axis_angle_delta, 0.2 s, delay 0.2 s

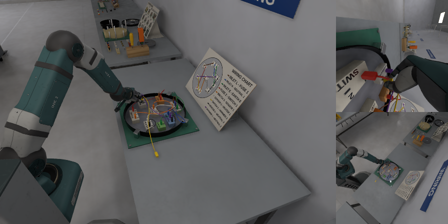R 634 -283 77, 23 -65 -73, 96 29 4, 2, tips 16 35 124, 16 58 126, 6 45 63. Base. Camera -295 -381 766, 76 -4 -65, -6 -100 0

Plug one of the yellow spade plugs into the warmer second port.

position: 0.9 0.2 0.0; rotation: 0.06 0.09 0.99 0.8; gripper: 0.0; thumb: 0.0 1.0 -0.3; index: 0.1 -0.9 -0.3; middle: 0.0 0.0 0.0
base: 0.0 0.0 0.0
